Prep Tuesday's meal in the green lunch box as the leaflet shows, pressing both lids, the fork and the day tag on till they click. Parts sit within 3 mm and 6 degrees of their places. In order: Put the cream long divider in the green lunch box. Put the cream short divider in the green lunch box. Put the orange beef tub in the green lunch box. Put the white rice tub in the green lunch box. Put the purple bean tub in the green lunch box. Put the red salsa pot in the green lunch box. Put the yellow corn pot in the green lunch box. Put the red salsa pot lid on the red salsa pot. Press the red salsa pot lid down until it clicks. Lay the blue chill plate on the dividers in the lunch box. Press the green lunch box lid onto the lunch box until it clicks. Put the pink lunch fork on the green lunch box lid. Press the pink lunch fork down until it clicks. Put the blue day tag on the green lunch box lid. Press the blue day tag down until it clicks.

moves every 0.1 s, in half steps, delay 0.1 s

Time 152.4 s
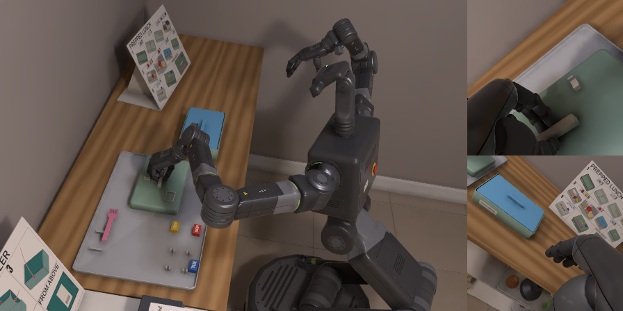C539 R596761703501600500401500511096t515488623i521606624m504606625r487607622l472604602e661763743 L474820609500600500599500490010t515466625i523440625m507441626r490460566l479461560e521771529

Lt500497499i500499500m500502499
Lt501491497i500500499m500503498r500500499l500500499
Lt501487496i499502499m499506498r500500497l500500497
Lt501486496i499505499m499507498l501500497
L502484501i499505498m499507497r500500497
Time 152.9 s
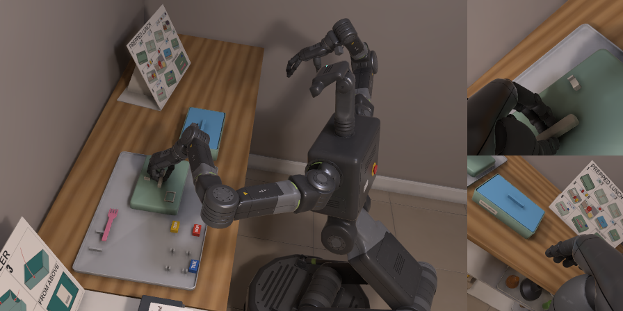C539 R596761703501600500401501511096t515488623i521606624m504606625r487607622l472604602e661763743 L474820609500600500599499490009t515464624i524441625m507441626r490459565l478461559e521771529

L502462501r500500497l501499498
L501432498t501488496l501500498
L502408497500504500500r500500497l500500498
L502412497500514500500r500500497l500500498
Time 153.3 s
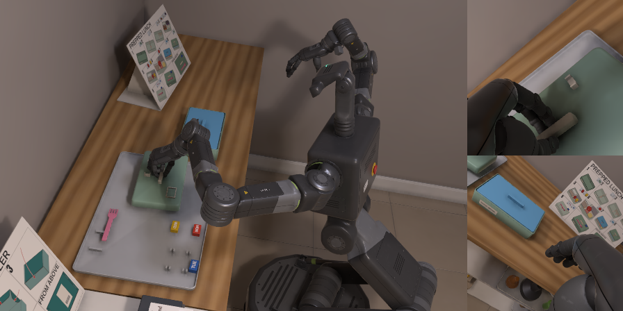C539 R596761703501600500401501511096t515488623i521606624m504606625r487607622l472604602e661763743 L474813609500600500599500490008t515464625i523441625m506442626r490460561l479460556e521769530

L502440497500526500500
L503468495502536501500r500499497l500499498
L505482493502538501500e514500473
L505488493500538500500
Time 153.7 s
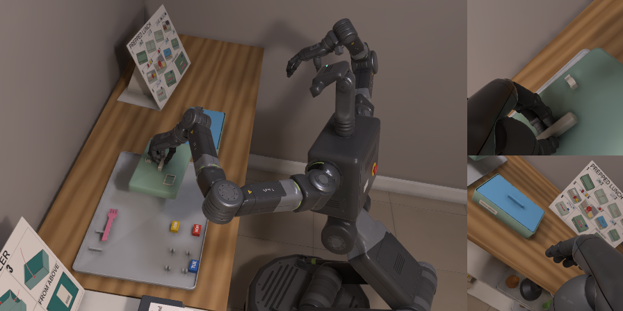C539 R596761703500600500401500511096t515488623i521606624m504606625r487607622l472604602e661763743 L474800608500600500596500474008t515464624i523441625m506442626r490459559l479460553e522766527

L505490493500538500500t500488496r499499499l500499499
L503494495500538500500
L505496493502536501500
L505496493500538500500r500499499l500499499
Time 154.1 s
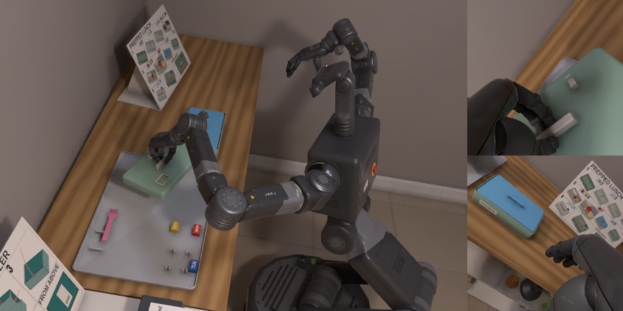C539 R596761702500600500401500511096t515488623i521606624m504606625r487607622l472604602e661763743 L475799607500600500585500448008t515464624i523441625m506442626r490458557l478459552e525767523

L505496493501538498500
L505496496501538498500
L505498496500538500500
L505498493500538500500
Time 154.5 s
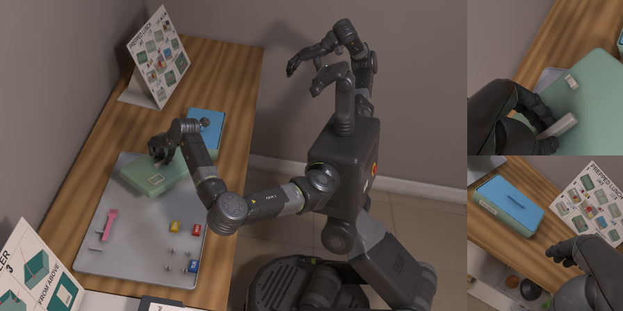C539 R596761702501600500401500511096t515488623i521606624m504606625r487607622l472604602e661763743 L476798607501600500568500427008t515464624i523441625m506442626r490457556l478458551e526769521

L505498493500538500500e502500497
L505496493502538501500
L503496495502538501500
L503500495500536500500
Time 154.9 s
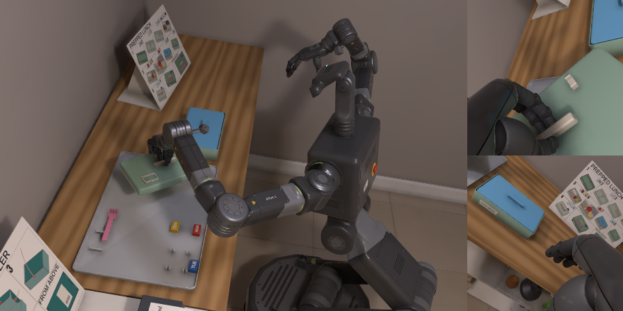C539 R596761702501600500401500511096t515488623i521606624m504606625r487607622l472604602e661763743 L476798606500600500546500411008t515464624i523441625m506442626r490457556l478458551e526770520

L505498496500538500500
L506498495500538500500
L506498495500538500500
L506500495500538500500
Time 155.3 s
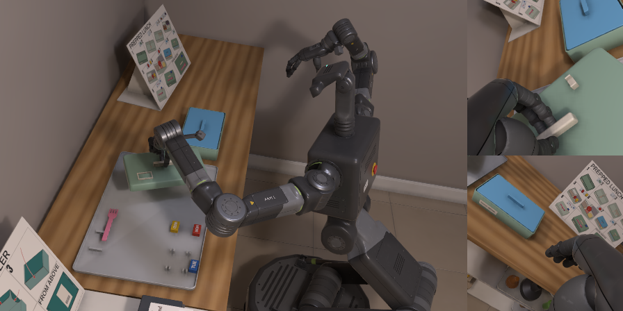C539 R596761702501600500401501511096t515488623i521606624m504606625r487607622l472604602e661763743 L477799605500600500520500402008t515464624i523441625m506442626r490457556l478458551e525772522

L503500495500538500500t499489496
L503500495500536500500
L505502496500534500500
L505506496500532500500e489498519
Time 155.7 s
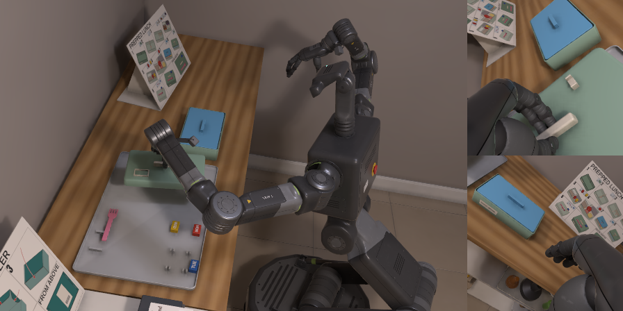C539 R596761702501600500401500511096t515488623i521606624m504606625r487607622l472604602e661763743 L478799604500600500493500400008t515464624i523441625m506442626r490457556l478458551e522773526

L505510496500532500500
L503520495500528500500
L503534495500524500500
L502546497498516499500
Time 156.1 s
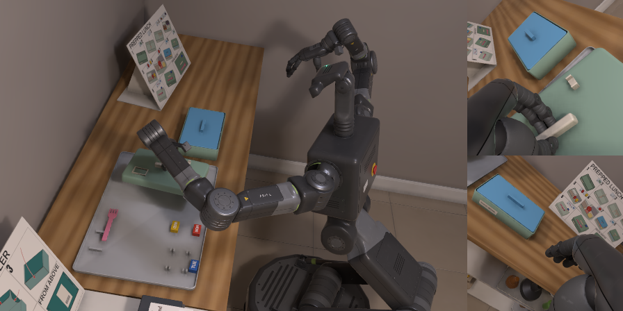C539 R596761702500600500401500511096t515488623i521606624m504606625r487607622l472604602e661763743 L478802603500600500471500404008t515464624i523441625m506442626r490457556l478458551e521774529

L504550498
L503536500
L501516498
hold
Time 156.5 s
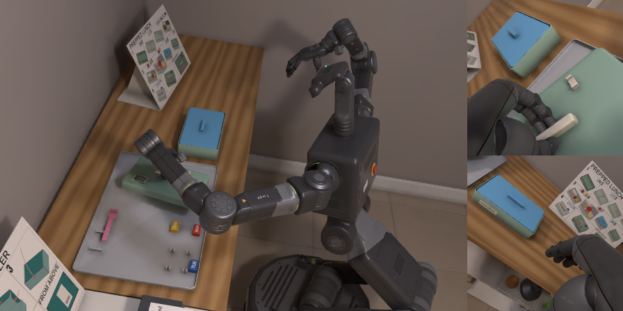C539 R596761702501600500401500511096t515488623i521606624m504606625r487607622l472604602e661763743 L478812603501600500464500407008t515464624i523441625m506442626r490457556l478458551e520778529

hold
L503498500
L503500500502500501500
L501516498503504502500
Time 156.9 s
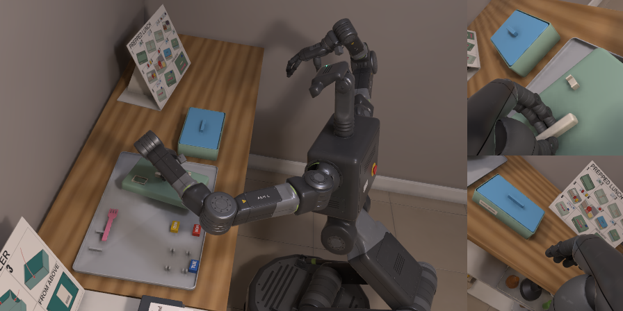C539 R596761702501600500401500511096t515488623i521606624m504606625r487607622l472604602e661763743 L478812603500600500464500407008t515464624i523441625m506442626r490457556l478458551e520778529

L500532500504506505500
L500538500
L500528500503504502500e502506497
L501514498
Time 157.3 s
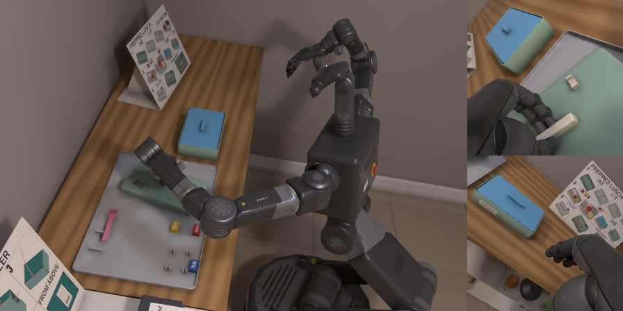C539 R596761702501600500401501511096t515488623i521606624m504606625r487607622l472604602e661763743 L478819603498600502462501408008t515464624i523441625m506442626r490457556l478458551e521781528

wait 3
Lt500491498i500504499m500505498
Lt500497499i500501499m500502499
Lt500501500i500499500m500499500
Lt500501500m500499500
Lt500502500i500498500m500498500
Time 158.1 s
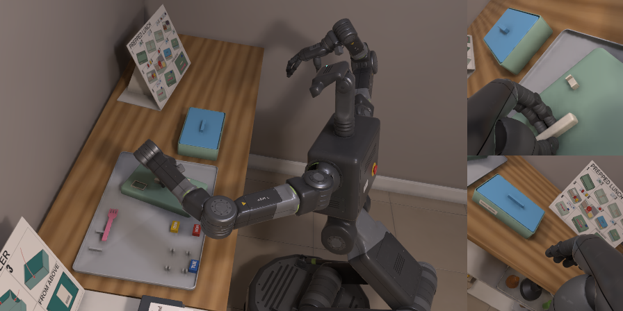C539 R596761703501600500401501511096t515488623i521606624m504606625r487607622l472604602e661763743 L478820603498600503461502408010t515465624i523440625m506441626r490457556l478458551e521781528

Lt500503500i500497500m500498500
Lt500508500i500494500m500493500r500501501l500501501
Lt500510500i500493501m500493500r500503503l501502504
Lt500511500i500496501r500502506l500501503
Lt500509501l501502505
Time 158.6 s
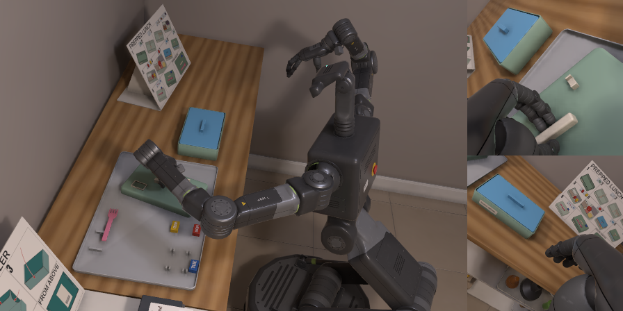C539 R596761703501600500401501511096t515488623i521606624m504606625r487607622l472604602e661763743 L478820603498600503461502408020t515470624i523434625m506435626r490459557l478459552e521781528

L501494498r500500503l500500503
L501472498r500500502l500500503
L501448498500498500500t500501500r500500502l500500502
L502438501500488500500t500497500r500500502
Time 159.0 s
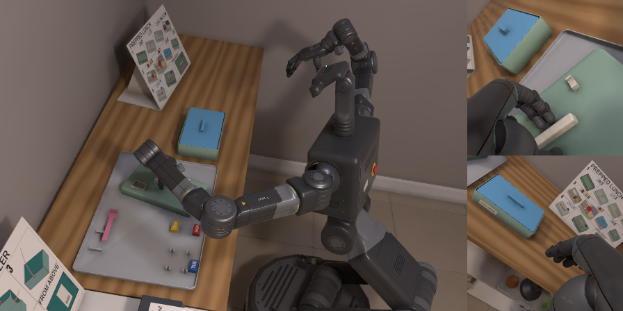C539 R596761702501600500401501511096t515488623i521606624m504606625r487607622l472604602e661763743 L478818603498600502461501408030t515478625i523433626m506433626r490460562l478460557e521780528

L503448500500478500500t500496500r500500502
L503466500501468498500r500500502l501500501
L501482498501462498500r500500502
L501492498501460498500l500501501
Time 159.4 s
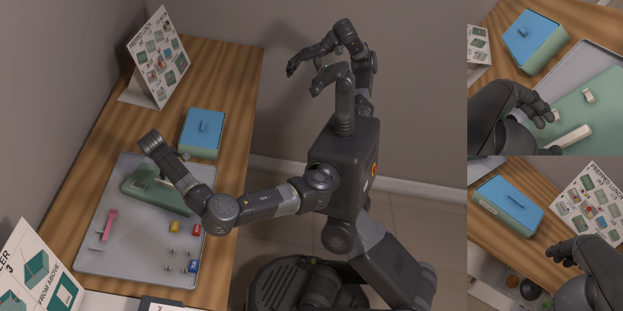C539 R596761702500600500401500511096t515488623i521606624m504606625r487607622l472604602e661763743 L478808603498600502474502403027t515475625i523433626m506433626r490460565l478460558e522777526

L501494498501462498500l500501501
L503494500502462497500e515492476
L503496500502460497500
L501496498501460498500
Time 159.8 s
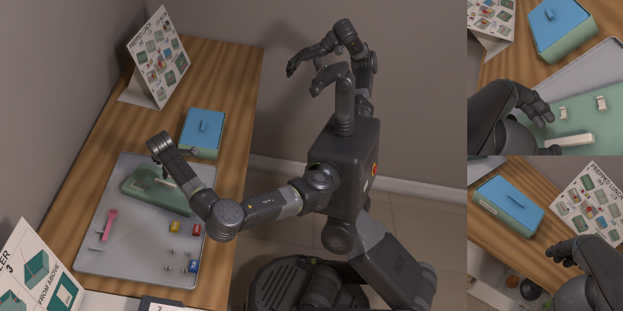C539 R596761702501600500401501511096t515488623i521606624m504606625r487607622l472604602e661763743 L478807603499600503502503400027t515474625i523433626m506433626r490460566l478461560e525776521

L501496498501460498500
L501496498501460498500
L502496501501462498500
L502496501501462498500
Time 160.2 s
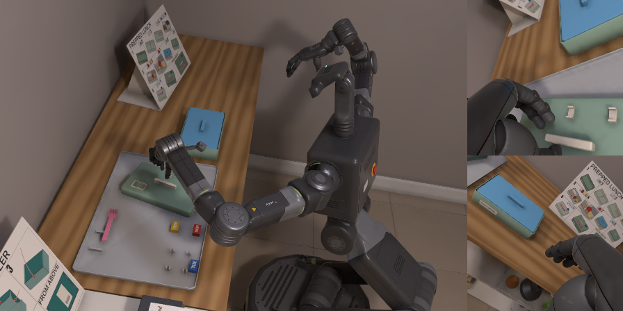C539 R596761702500600500401500511096t515488623i521606624m504606625r487607622l472604602e661763743 L478807603500600503531503405027t515474625i523433626m506433626r490460566l479461560e528775517

L503496500501460498500
L501498498501460498500
L501496498501460498500e505486496
L503496500501460498500
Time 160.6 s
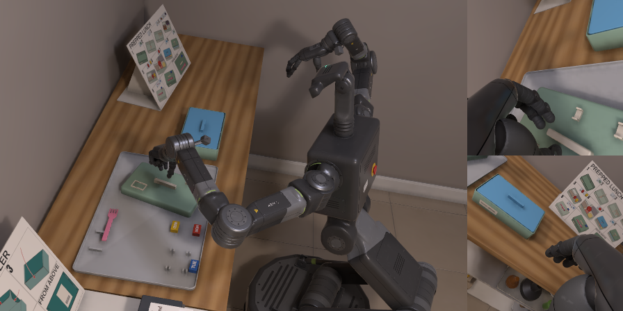C539 R596761702501600500401501511096t515488623i521606624m504606625r487607622l472604602e661763743 L478807603500600504556503417027t515474625i523433626m506433626r490460566l479461560e529775515

L503496500501460498500
L503502500501460498500
L500498500501462498500
L503496500503462500500
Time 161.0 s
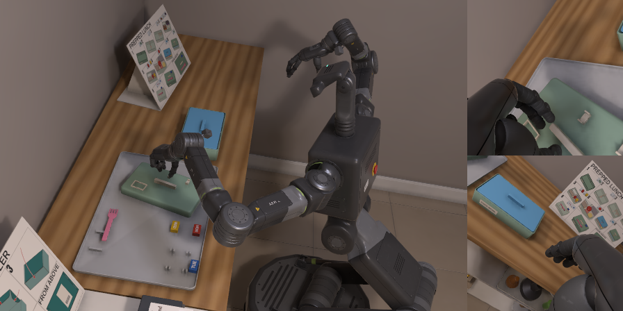C539 R596761702501600500401501511096t515488623i521606624m504606625r487607622l472604602e662763743 L478807603500600505577503437027t515474625i523433626m506433626r490460566l479461560e530773514

L503496500503460500500
L503496500501460498500
L503498500501460498500
L501498498501460498500
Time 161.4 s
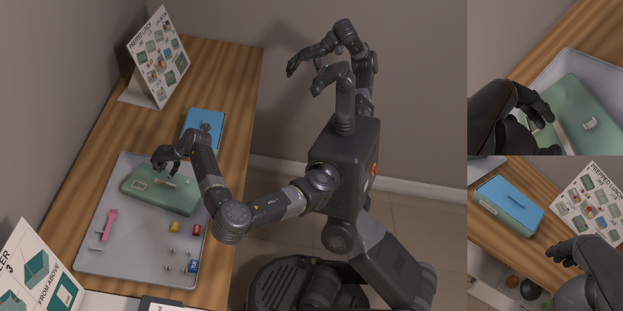C539 R596761702501600500401501511096t515488623i521606624m504606625r487607622l472604602e661763743 L478806603500600507592503461027t515474625i523433626m506433626r490460566l479461560e528772516

L501498498502462501500
L503498500502460501500e487486522
L503498500503460500500
L501498498501462498500
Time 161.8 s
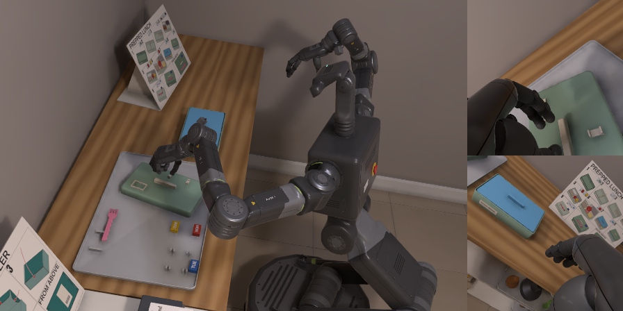C539 R596761702501600500401501511096t515488623i521606624m504606625r487607622l472604602e661763743 L478806603498600508599503488027t515474625i523433626m506433626r490460566l479461560e526770520

L501498498501462498500
L503498500502460501500
L503498500502460501500
L503500500503460500500
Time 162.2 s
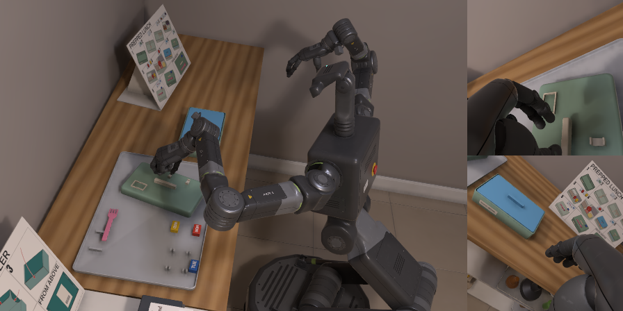C539 R596761702501600500401500511096t515488623i521606624m504606625r487607622l472604602e661763743 L478806603496600509599503517027t515474625i523433626m506433626r490460566l479461560e523769526

L501500498503460500500
L503498500502462501500
L503498500500462500500e486488537
L503500500500462500500e490480532
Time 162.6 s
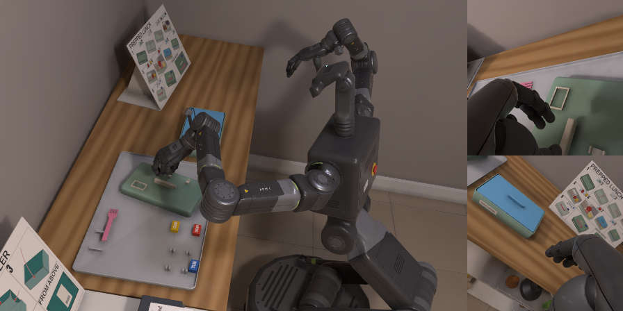C539 R596761703501600500401500511096t515488623i521606624m504606625r487607622l472604602e661763743 L478807603493599509590502544027t515474625i523433626m506433626r490460566l479461560e520768532

L501498498502462501500e492474531
L503500500502464501500e495472528
L501500498503464500500e496470529
L501500498503464500500e498472528
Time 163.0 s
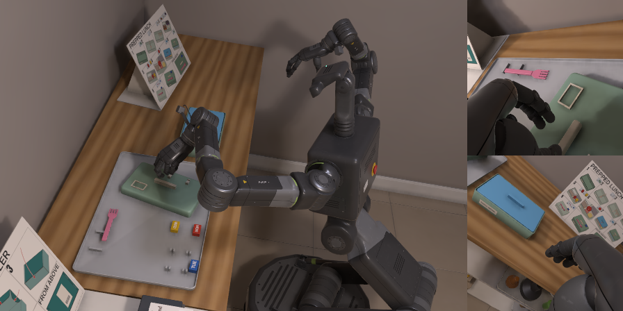C539 R596761703501600500401501511096t515488623i521606624m504606625r487607622l472604602e661763743 L478807603490599508575502566027t515474625i523433626m506433626r490460566l479461560e518764539

L501500498502466501500e497474532
L503500500502468501500e499476526
L503502500502468501500e498478530
L501502498502468501500e500474527
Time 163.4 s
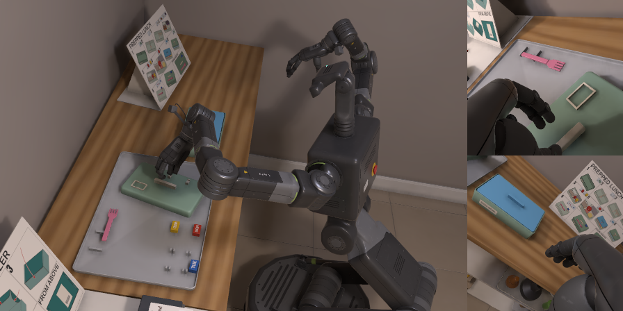C539 R596761703501600500401501511096t515488623i521606624m504606625r487607622l472604602e661763743 L478808603488599507556501583027t515474625i523433626m506433626r490460566l479461560e517758545

L501508498503472500500e500480524
L501514498503478500500e501484520
Re501498498 L501524498500486500500e502486518
L501518498500494500500e502488511
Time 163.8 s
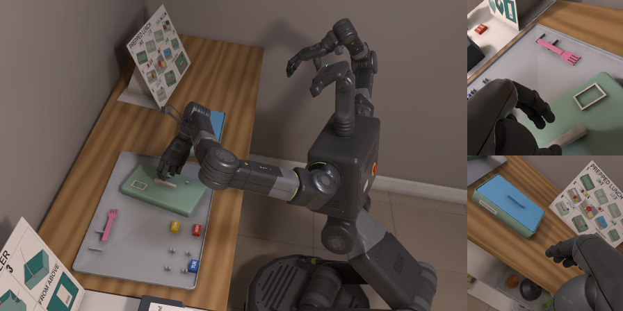C539 R596761703501600500401501511096t515488623i521606624m504606625r487607622l472604602e662763743 L478809603486599506538500592027t515474625i523433626m506433626r490460566l479461560e518754550

L501508498e499500504
Le500500500
hold
hold
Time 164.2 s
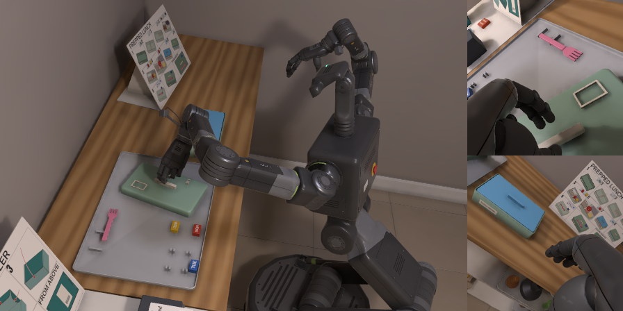C539 R596761703501600500401501511096t515488623i521606624m504606625r487607622l472604602e662763743 L478812603486599505536500593027t515474625i523433626m506433626r490460566l479461560e518753551

L501514498
L501532496500500497500
L501538496
L501530498
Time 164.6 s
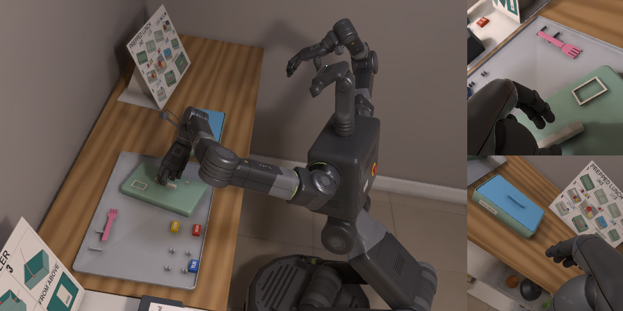C539 R596761703500600500401500511096t515488623i521606624m504606625r487607622l472604602e662763743 L478815603487599505536500593027t515474625i523433626m506433626r490460566l479461560e517754551

L501518498
hold
hold
hold
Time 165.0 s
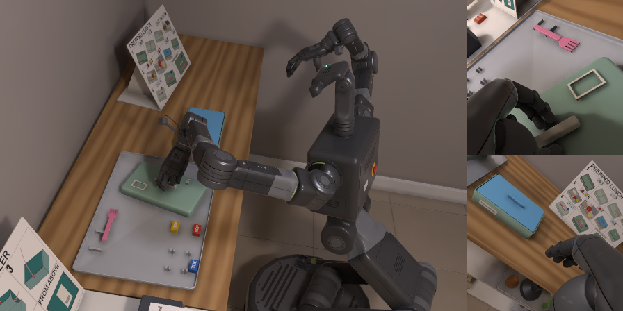C539 R596761703500600500401500511096t515488623i521606624m504606625r487607622l472604602e662763743 L478820603487599505536500593027t515474625i523433626m506433625r490460566l479461560e517756551

Lt500496500i500503500m500503500
Lt500494500i500505500m500505500
Lt500494500i500506500
Lt500494500i500506500m500505500
Lt500495500i500506500m500505500
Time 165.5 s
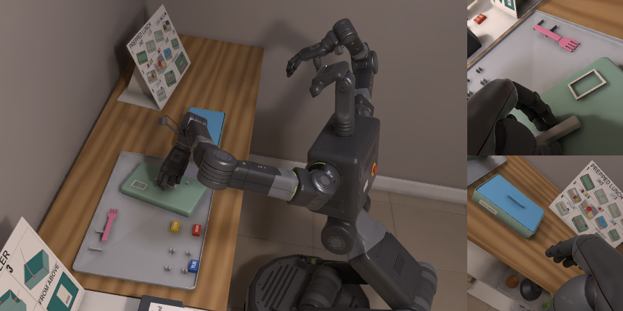C539 R596761703500600500401500511096t515488623i521606624m504606625r487607622l472604602e662763743 L478820603488599505536500593018t515469625i524437626m506437625r490460566l479461560e516756551

Lt500495500i500506500m500505500
Lt500499500i500506500m500505500
Lt500500499i500501499m500505500
Lt500496499i500503499m500501500
